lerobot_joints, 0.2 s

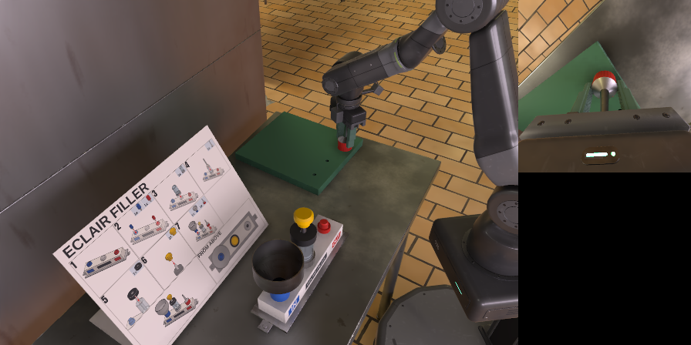R joints 45 35 90 0 55 -65, 346 -383 906, 0 0 -100, -33 94 0, 41. Torso joints 418. Camera 625 575 1668, -2 -74 -67, -99 8 -7
{"j1.pos": 45.3, "j2.pos": 35.1, "j3.pos": 90.2, "j4.pos": -0.1, "j5.pos": 54.5, "j6.pos": -64.8, "grip.pos": 37, "t1.pos": 417.9}

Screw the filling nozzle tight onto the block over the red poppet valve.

{"j1.pos": 45.3, "j2.pos": 34.6, "j3.pos": 90.1, "j4.pos": -0.1, "j5.pos": 55.1, "j6.pos": -64.7, "grip.pos": 32, "t1.pos": 417.9}
